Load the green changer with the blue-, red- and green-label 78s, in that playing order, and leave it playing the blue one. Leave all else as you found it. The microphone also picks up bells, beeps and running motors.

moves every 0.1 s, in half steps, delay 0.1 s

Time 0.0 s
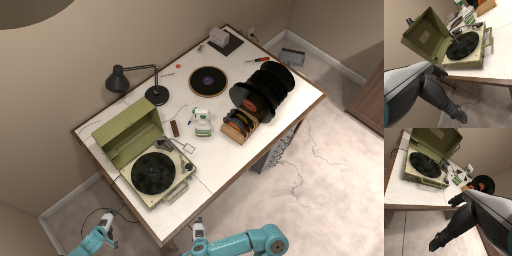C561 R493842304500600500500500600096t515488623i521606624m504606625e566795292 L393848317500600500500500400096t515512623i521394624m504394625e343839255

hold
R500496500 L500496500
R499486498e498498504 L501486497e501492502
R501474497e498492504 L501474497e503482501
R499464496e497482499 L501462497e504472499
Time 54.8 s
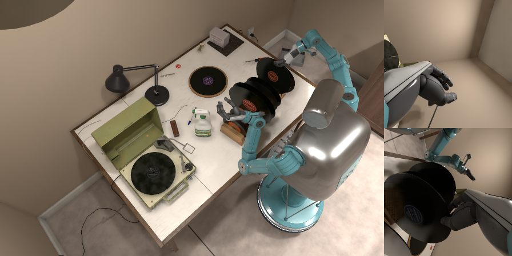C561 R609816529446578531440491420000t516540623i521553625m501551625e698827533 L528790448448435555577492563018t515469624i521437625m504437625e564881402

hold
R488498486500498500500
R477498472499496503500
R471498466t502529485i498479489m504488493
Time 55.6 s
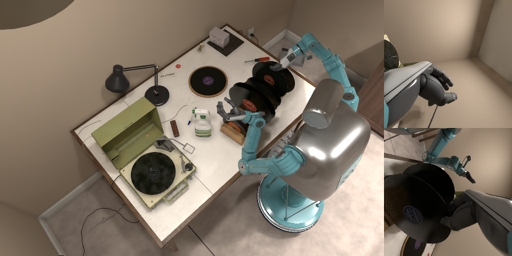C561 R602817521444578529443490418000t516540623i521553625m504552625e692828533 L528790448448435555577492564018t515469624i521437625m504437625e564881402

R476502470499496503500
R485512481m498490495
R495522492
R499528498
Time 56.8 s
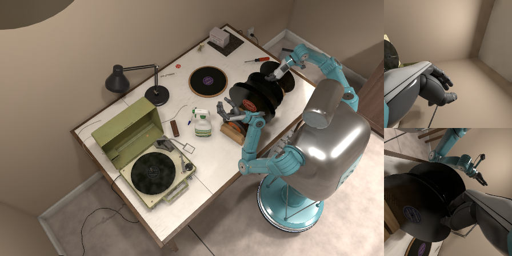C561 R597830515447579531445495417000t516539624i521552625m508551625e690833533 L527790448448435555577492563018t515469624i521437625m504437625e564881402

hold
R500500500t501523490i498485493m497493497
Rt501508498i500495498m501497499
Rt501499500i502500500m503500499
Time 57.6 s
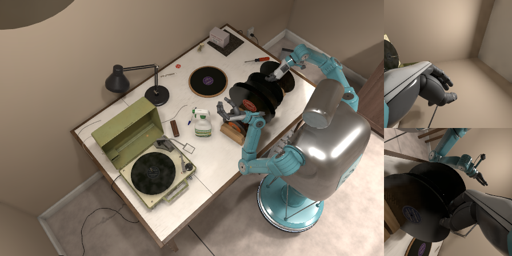C561 R597830515447579531445495417003t516536624i521554625m508554625e690833533 L528790448448435555577492563018t515469624i521437625m504437625e564881402

Rt499491500i500513501m500509500
Ri500514501m498509500
Rt499496500i500515501m497506500
Ri500514501
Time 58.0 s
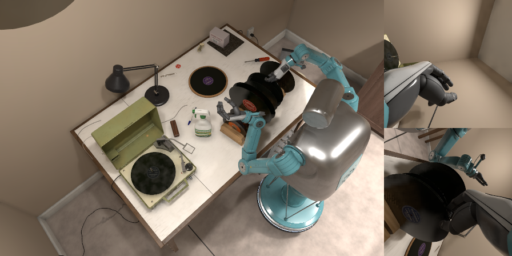C561 R597829515447579531445495417016t515529624i521559624m508562625e690833533 L528790448448435555577492563018t515469624i521437625m504437625e564881402

Rt500501500i500513502m497501500
Ri500500501
Ri500494501
hold
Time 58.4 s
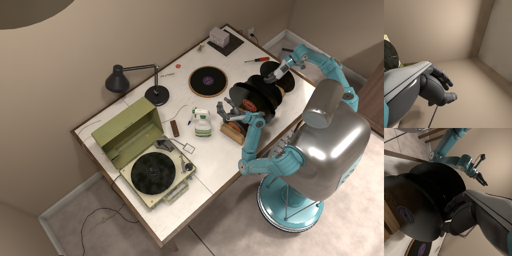C561 R597830515447579531445495417025t515529624i521572625m505565625e690833533 L527790448448435555577492563018t515469624i521437625m504437625e564881402

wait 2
R500500500
hold
R499500498
hold
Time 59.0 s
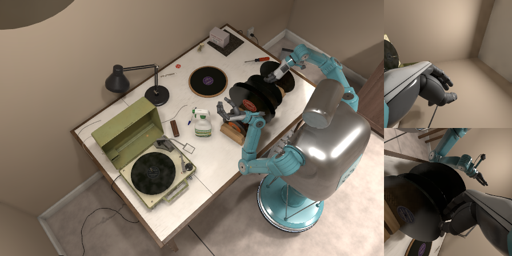C561 R597830515447579531445495417021t515529624i521565626m504565625e690833533 L528790448448435555577492563018t515469624i521437625m504437625e564881402

hold
hold
R501506502499506503500
R501512502496512505500
R501520502
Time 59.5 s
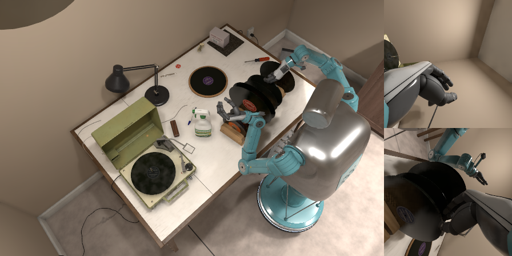C561 R597831515447578532441493419021t515529624i521565626m504565625e691834532 L528790448448435555577492563018t515469624i521437625m504437625e564881402

R500522500
R500524500
R500522500
R500516500
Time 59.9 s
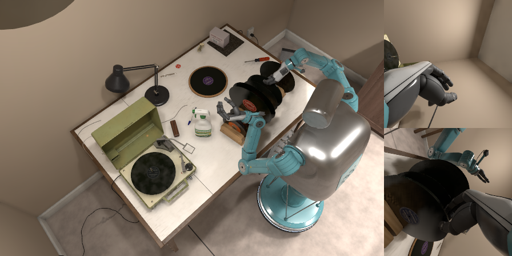C561 R597835515447578532441492420021t515529624i521565626m504565625e693836532 L528790448448435555577492563018t515469624i521437625m504437625e564881402

hold
hold
Rt500501500i500496500m500498500
Rt500504500i500494500m500495500
Ri500494499
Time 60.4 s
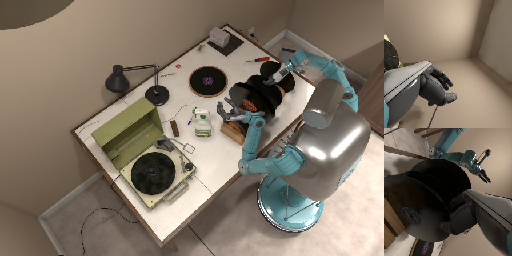C561 R597837515447578532441492420020t515529624i521564626m504564625e694837531 L528790448448435555577492563018t515469624i521437625m504437625e564881402

Ri500494499m500495500
Rt500503500i500494500m500495500
Rt500503500i500496500m500495500
Rt500504500i500496500m500495500
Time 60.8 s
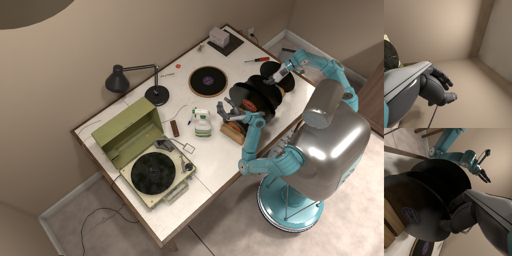C561 R597837515447578532441492420008t515534624i521556626m504557625e694837531 L528790448448435555577492563018t515469624i521437625m504437625e564881402

Rt500504500i500495500m500495500
Rt500504500m500495500
Rt500503499i500498499m500499499
Rt501514495i499492496m500497497
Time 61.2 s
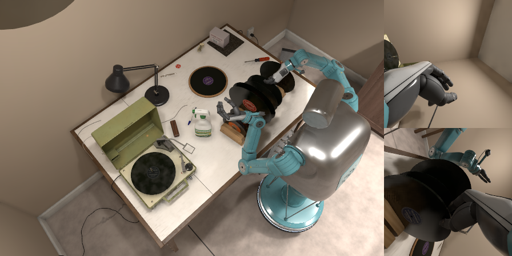C561 R597837515447578532441492420003t515535625i521553626m504553626e694837531 L528790448448435555577492563018t515469624i521437625m504437625e564881402

Rt503525489i499486492m500494495
Rt504531485i498480490m501490495
Ri498480490m501490495
Rm501489495
hold
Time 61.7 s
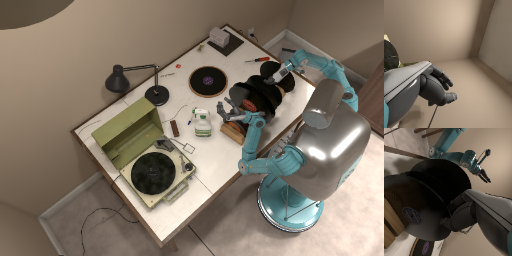C561 R597837515447578532441492420000t516538623i522553625m505553625e694837531 L528790448448435555577492563018t515469624i521437625m504437625e564881402

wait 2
R503496501
R501482502
R501464502
R500448500
R503440501498502501500
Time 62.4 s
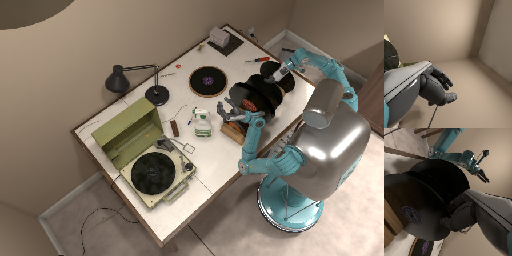C561 R597834515447578532441492420000t516538623i522553625m505553625e693835532 L527790448448435555577492563018t515469624i521437625m504437625e564881402

R503430501
R503422501
R500410500
R500402500
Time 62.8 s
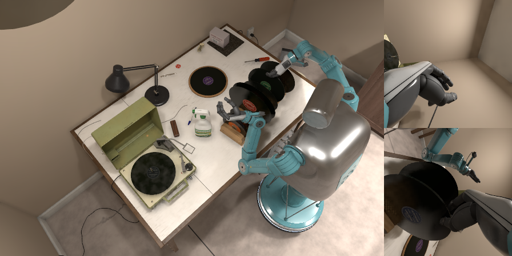C561 R597820516447578532440491420000t516538623i522553625m505553625e688828533 L528790448448435555577492563018t515469624i521437625m504437625e564881402

R502396499e468434502
R502394499e467430497
R500392500e467428493
R499392498e465424487
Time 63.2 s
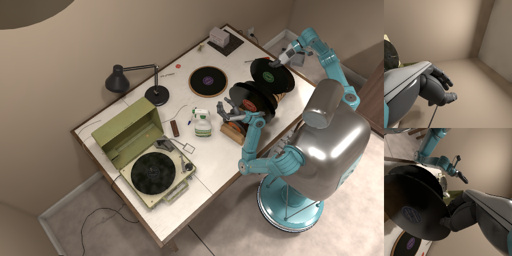C561 R597798516447578532440491420000t516538623i522553625m505553625e680814534 L528790448448435555577492564018t515469624i521437625m504437625e564881402

R499394498501500502500
R499394498
R498396497i497479489
R490404492
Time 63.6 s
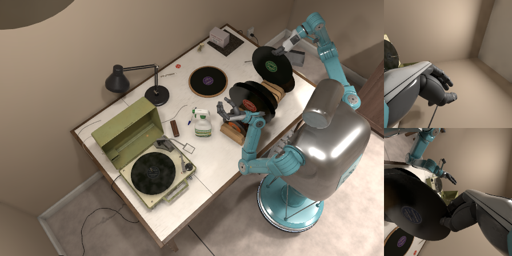C561 R597776516446578531440491420000t516538623i522553625m505553625e672798530 L528790448448435555577492564018t515469624i521437625m504437625e564881402

R475420480500508500500
R460438469500516500500
R443458453501522502500
R427474443501526502500
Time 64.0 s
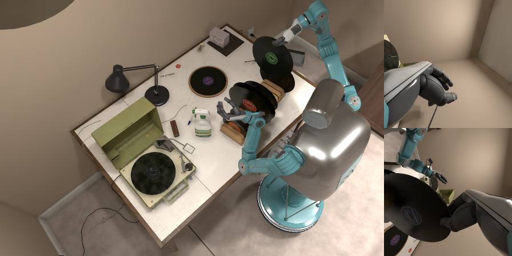C561 R592759512449579534436491424000t516538623i521553625m505553625e664783522 L528790448448435555577492564018t515469624i521437625m504437625e564881402

R418484436501530502500
R416488433501530502500e455458441
R416488433501530502500
R417486435501530502500
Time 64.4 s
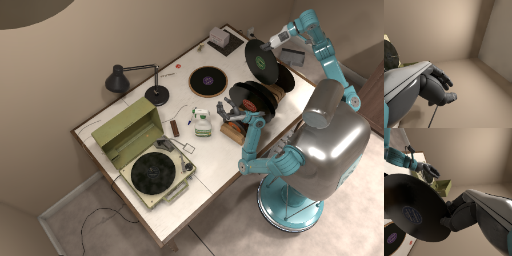C561 R575755500457578544422492438000t516538623i521553625m505553625e654774511 L527790448448435555577492564018t515469624i521437625m504437625e564881402

R416488433501530502500e448460402
R421490437501526502500e457460394
R450490461499516503500e476474427
R484492487499506503500e494490473
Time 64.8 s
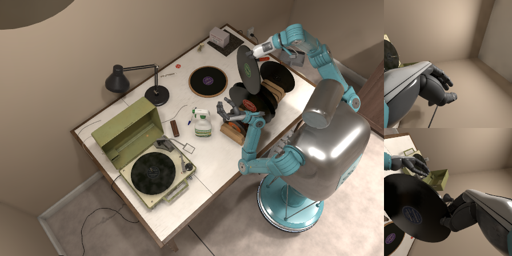C561 R558754486467578553410492456000t516538623i520553625m505553625e643765490 L527790448448435555577492564018t515469624i521437625m504437625e564881402

Re503498498
R502498503
hold
hold
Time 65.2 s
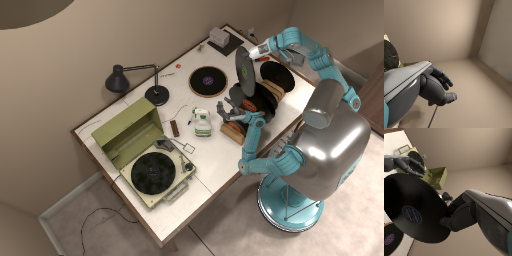C561 R556753485468578554409491459000t517538624i520553625m505552625e642764487 L528790448448435555577492563018t515469624i521437625m504437625e564881402

hold
hold
B500502500
B499507499
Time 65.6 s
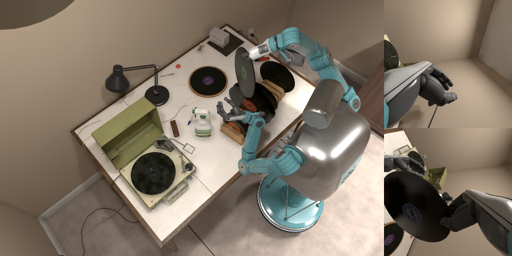C561 R555753485468578554409491459000t517538624i520553625m505552625e642764487 L527790448448435555577492563018t515469624i521437625m504437625e564881402

B498513498
B498520497
Rt501529486 B497527495
B496533494
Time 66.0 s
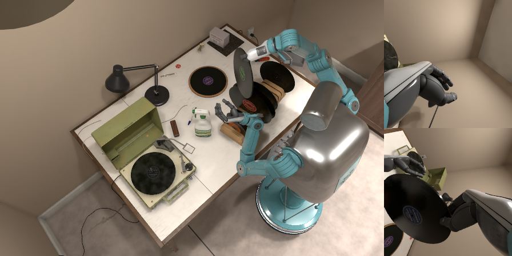C561 R553753482468578554409491459000t517538624i520553625m505552625e639764483 L524790445448435556577492563018t515469624i521437625m504437625e561881399

R501498497 B495539494
B495545493
B495550492
B494554491
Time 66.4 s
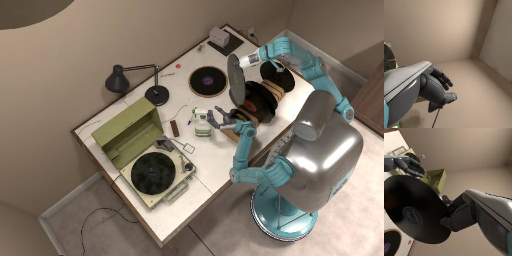C561 R541753469469578555408491461000t516538624i520553625m505552625e626764466 L512790433449435557579492561018t515469624i521437625m504437625e545881384

B493558491
B493562490
B493565489
B492567489
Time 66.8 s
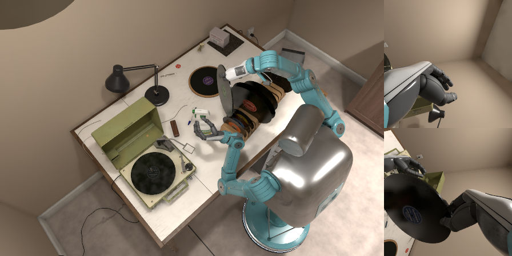C561 R525753453471578555407491464000t516538624i520553625m505552625e609764447 L495790417451435558580492559018t515469624i521437625m504437625e526881367

B492568489
B492569489
B493569489
B493569489
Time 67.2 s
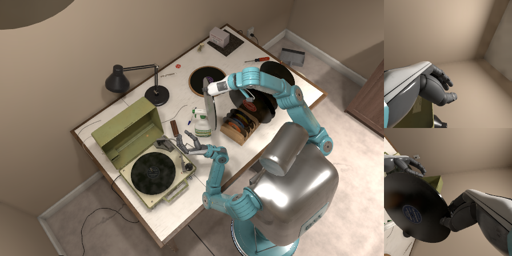C561 R506753434473578556406491467000t516538624i520553625m505552625e590764426 L474790400453435560582492556018t515469624i521437625m504437625e504881349

B492568489
B492566489
B493563490
B494560490
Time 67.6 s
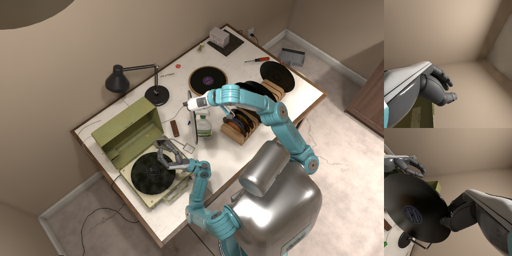C561 R487753417475578557405491471000t516538624i520553625m505552625e570764406 L454790384455435562584492553018t515469624i521437625m504437625e482881332

B494556491
B494552492
B494547492
B495541493
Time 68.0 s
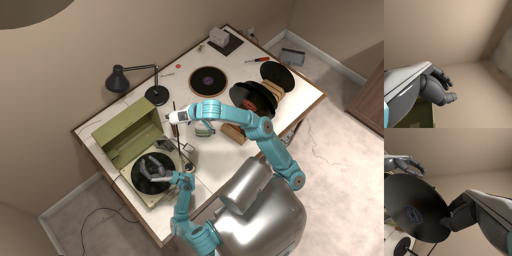C561 R472753405476578558404491473000t516538624i520553625m505552625e558764394 L439790373457435563586492551018t515469624i521437625m504437625e468881322

B496536494
B497530495
Rt500529486 B497523496
B498516498
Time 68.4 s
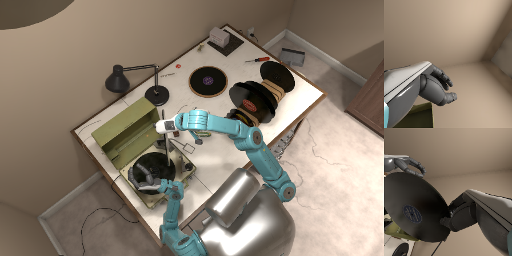C561 R460753395478578558404491475000t516538624i520553625m505552625e545764382 L426790364458435564587492549018t515469624i521437625m504437625e454881312

B499510499
hold
hold
hold
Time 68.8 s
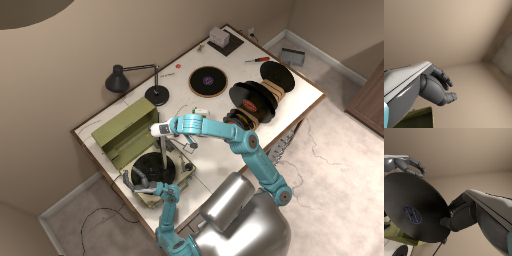C561 R457753393478578559403491475000t516538623i520553625m505552625e543764380 L423790362458435564587492549018t515469624i521437625m504437625e451881310

hold
hold
hold
hold
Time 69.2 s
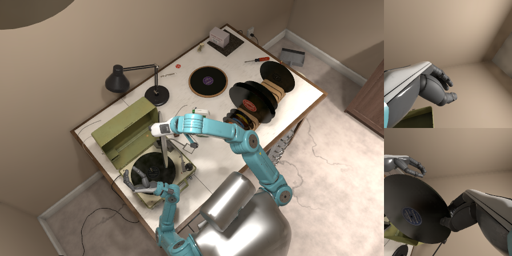C561 R458753393478578559403491475000t516538623i520553625m505552625e543764380 L424790362458435564587492549018t515469624i521437625m504437625e452881310

R507496503501494497500 L515528523500506500500t500503500i500497500m500497500e486500483
R511496510501488497500 L530558545500512500500e490508471
R510496508 L533570555501516502500t500503500e507516471
R504498502500496500500 L534568556503516501500e519518478
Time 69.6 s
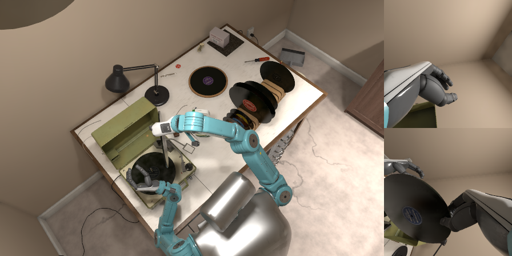C561 R459753395476578557405492470000t516538623i520553625m505552625e544764382 L428798368462435566589492544022t515472624i521434625m504434625e451883306

L535568554502516499500e520514482
L535568554500516500500e513508487
L538566554500516500500e491500494
L538562551500516500500e491496501
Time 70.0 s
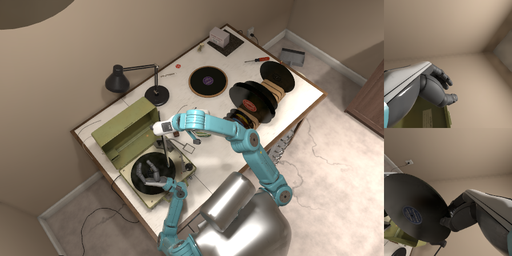C561 R459753394475578557405492470000t516538623i520553625m505552625e544764382 L436813380470434569594492533024t515473624i521434625m504434625e453884303

L543546541500512500500e508502509
L552530533500508500500e525504517
L561516524
L567506518500502500500
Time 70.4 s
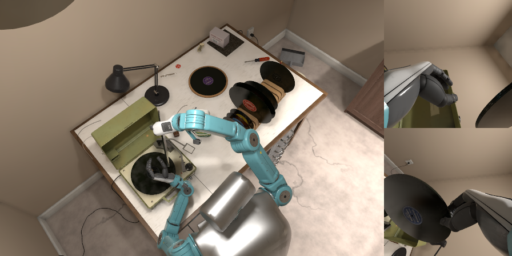C561 R459753395475578557405492470000t516538623i520553625m505552625e544764382 L446822389475434571596492526024t515473624i521434625m504434625e457885307

L569500515
L565492512
L538480511
L511468510
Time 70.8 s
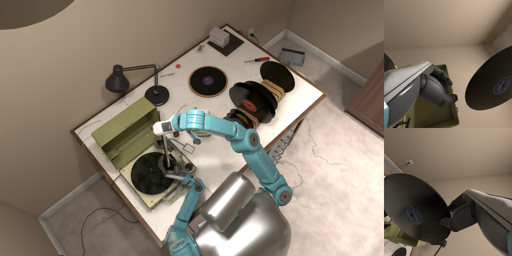C561 R459753395475578557405492470000t516538623i520553625m505552625e544764382 L459821391476434571596492525024t515473624i521434625m504434625e465885311

L497464509
L495462510e495486525
L497462509e491484527
L497464509e487482528
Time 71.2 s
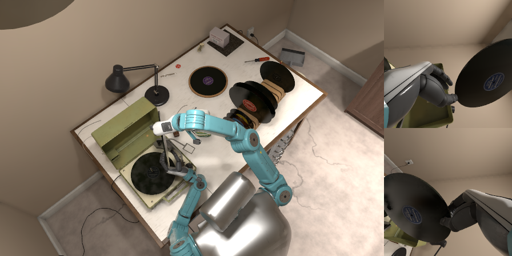C561 R459753395475578557405492470000t516538623i520553625m505552625e544764382 L460814394476434571596492525024t515473624i521434625m504434625e466883316

L499478506e488488518
hold
hold
Lt500496500i500501500m500503500
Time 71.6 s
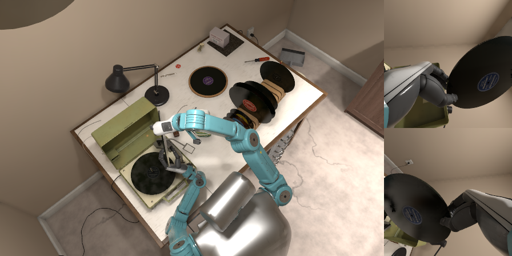C561 R459753395475578557405492470000t516538623i520553625m505552625e544764382 L459809395476434571596492525024t515473624i521434625m504434625e464881320

L500500500t500494500i500504500m500505500
Lm500505500
Lt500495500i500504500m500505500
Lt500496500i500504500m500505500
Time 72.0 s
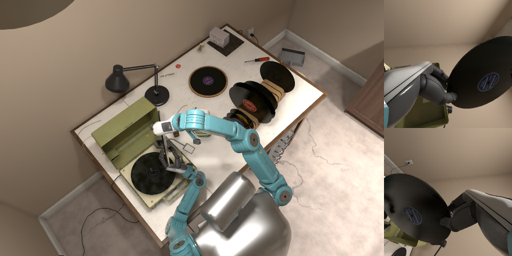C561 R459753395475578557405492470000t516538623i520553625m505552625e544764382 L459809395476434571596492525016t515468624i521436625m504438625e464881320

Lt500496500i500504500m500505500
Lt500495500i500504500m500505500
Lt500495500i500504500m500505500
Lt500495500i500504500m500506500
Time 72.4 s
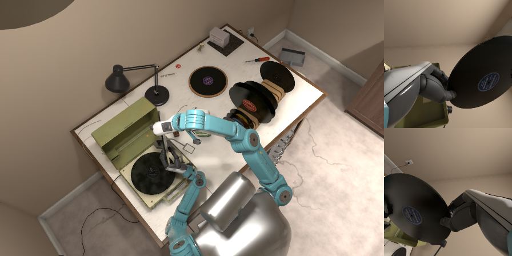C561 R459753395475578557405492470000t516538623i520553625m505552625e544764382 L459809395476434571596492525006t515463625i521441625m504443626e464881320

Rt500528487 Lt500500499i500504500m500500499
Li500505500m500500499
Lt500498499i500502500m500502499
Lt501487497i500504498m500506498
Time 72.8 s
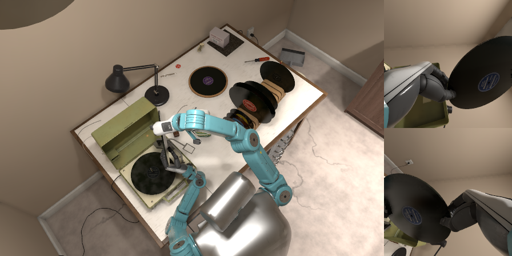C561 R459753395475578557405492470000t516538624i520553625m505552625e544764382 L459809395476434571596492525004t515464625i521445626m504444626e464881320

Lt502476492i499510495m500510497
Lt504466485i498518491m501512494
Lt504465483i498520490m501514493
Lt504466483
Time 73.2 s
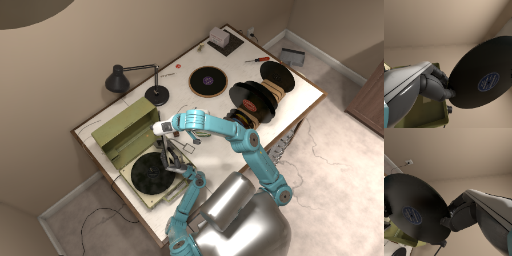C561 R459753395475578557405492470000t515538624i520553625m505552625e544764382 L459809395476434571596492525000t515460625i523446625m504445626e464881320

Li493518491
Lt505466483
Lm502515492
hold
